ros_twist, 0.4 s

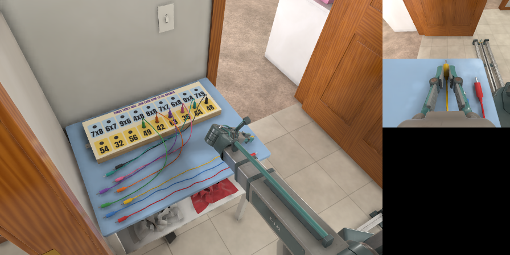R 265 -573 31, -60 -55 -58, -67 74 0, 12. Base. Camera 378 222 1030, 11 -62 -78, -98 -20 2

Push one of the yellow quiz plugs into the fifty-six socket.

twist: {linear: {x: 0.106, y: 0.017, z: 0.182}, angular: {x: 0.35, y: -0.36, z: 0.10}}
gripper: {position: 0.000}
cmd_vel: {linear: {x: 0.000, y: 0.000}, angular: {z: 0.000}}
